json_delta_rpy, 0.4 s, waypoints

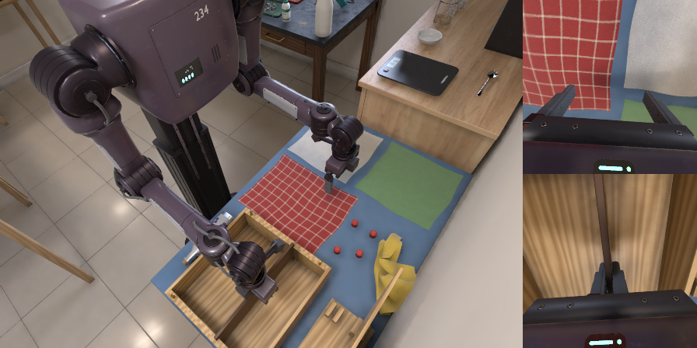R 420 -215 67, 0 0 -100, 100 0 0, 7. L 389 213 64, 0 0 -100, 0 100 0, 110. Base. Camera 647 -332 901, -45 39 -80, 75 65 -10

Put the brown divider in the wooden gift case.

{"right": {"position": {"x": 0.1, "y": 0.1, "z": -10.7}, "grip": 0.00}, "left": {"position": {"x": 0.0, "y": -0.1, "z": 0.0}}}
